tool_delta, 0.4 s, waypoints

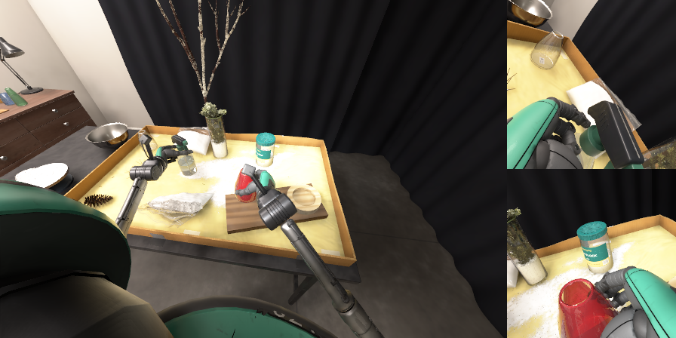R -24 425 366, -64 65 42, 55 0 83, 68, tips 15 5 124, 21 87 126, 4 91 126, -12 88 122, -28 85 109. L -303 444 578, 61 32 73, 79 -17 -59, 58, tips 15 3 124, 15 -96 125, 6 -44 73, -10 -39 64, -21 -38 58. Base. Head 20 44. Camera 592, 0 70 72, 100 0 0

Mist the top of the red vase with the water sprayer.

R500500500500500500485t501523498i499487499m500492499r500496500l500500500 L500498499500500500492t500495500i499506500m500500500r500499502l500499502 B500500500
